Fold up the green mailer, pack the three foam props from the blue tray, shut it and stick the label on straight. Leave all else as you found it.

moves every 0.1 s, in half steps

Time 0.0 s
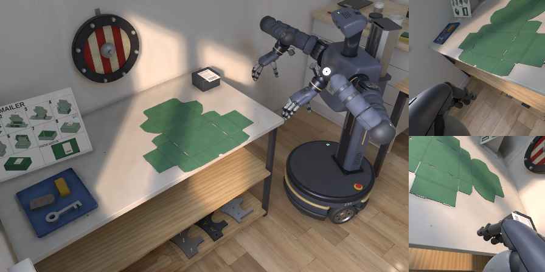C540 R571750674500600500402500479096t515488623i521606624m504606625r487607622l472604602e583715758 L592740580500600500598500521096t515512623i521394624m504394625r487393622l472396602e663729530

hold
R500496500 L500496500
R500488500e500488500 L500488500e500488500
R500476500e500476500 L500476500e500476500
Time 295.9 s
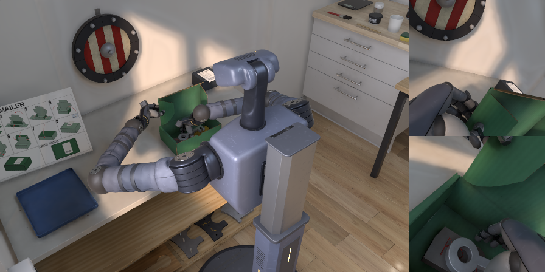C540 R471778591498600501446498584090t513494624i520595627m503602625r487600622l472600605e564729589 L446742592576541551554505416006t515455618i520435624m504433623r487429622l473427609e407722469

L507492512t502494498i500512497m500504500
L507492512t503489496i500512497m500504500r500504500l500505500
L505494512
L503496512t505483492i500513496m500505499r500503500l500503500
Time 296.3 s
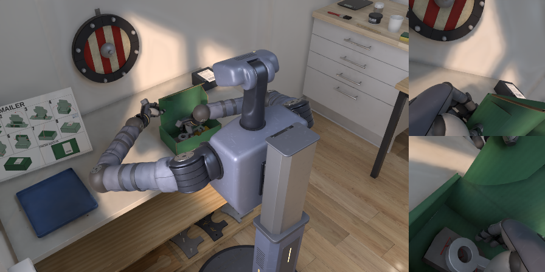C540 R471778591498600501446498584090t513494624i520595627m503602625r487600622l472600605e564729589 L446741594576541551554505416001t514455619i520439623m504438623r487436622l472434609e407722471

Rt502511502 L503496512t506481491i500515495m500505498
Rt502512502i501498500m501497501 L503496512t506480490i500515494m501505498
L505496512t506480489i499516494m501506498
L505496512t506478488i499519493m501509497r500503500l500503500
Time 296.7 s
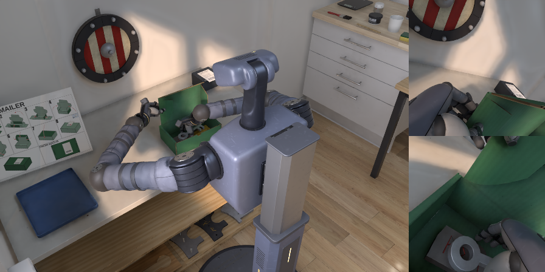C540 R471778591499600501447498585089t513495625i520595626m503603625r487600622l472600605e564729589 L446741595576541551554505416000t514454619i521439624m504438623r487438622l472436609e407722472

Lm500509497
Lt506477487i500520492r500504500l500503500
Rt502509502i501500500 Lt506476487m500509496r501506498l500502500
Rt502508502m501498501 Lt506479489i499517493
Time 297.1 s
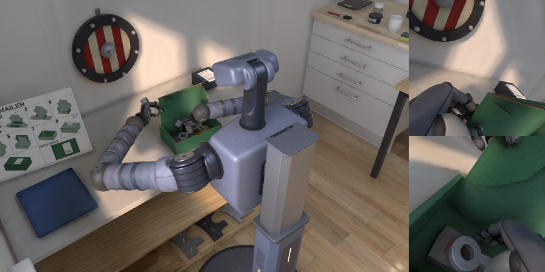C540 R471778591499600501447498585088t513496625i521594626m503602625r487600622l472600605e564729589 L446741595576541551554505416000t514454620i522440624m504439624r487440622l472439609e407722472

Rt502507501 L506496505t505484493i499514495m500507497
Rt502508501 L505496503t504489496i499510497m500505498r500503499
Rt502511501i500498500m501497500 L506498501t501496498i500503499m500502499r500501500
Ri500499500 L505498498t500500499i501499500m500499500r500499500l500499500
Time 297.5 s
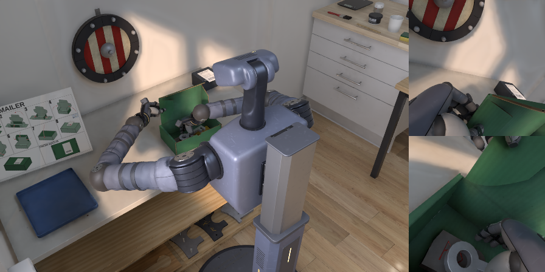C540 R471778591499600501447498585088t513496625i521595626m503602625r487600622l472600605e564729589 L446741595576541551554505416001t514455621i521440624m504439624r487439622l472440609e407722472

Rt502509501 L502498496t500501500i501498500m500498500r500498500l500497500
Rt502506501i500501500m501498501 L495500493t501500500i501500500m500499500r500500499l500498500
Rt502504501 L483500485t501500500i500499500m500499500r500499500l500498500
Rt502503501i500502500 L471500477t502502499i500497499m500497499r500497499l500496500
